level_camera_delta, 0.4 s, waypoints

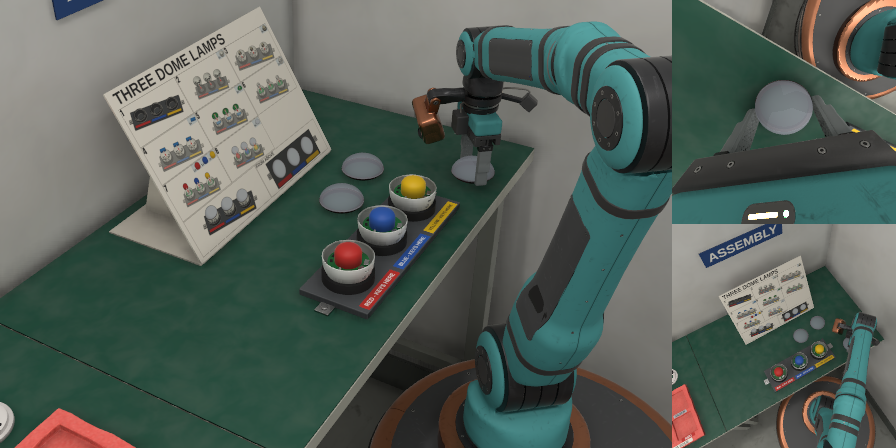R 251 787 1329, 0 100 0, 18 0 -98, 75. Camera 1612, 0 57 82, 100 0 0

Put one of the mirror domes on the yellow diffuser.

R473427473499501499496
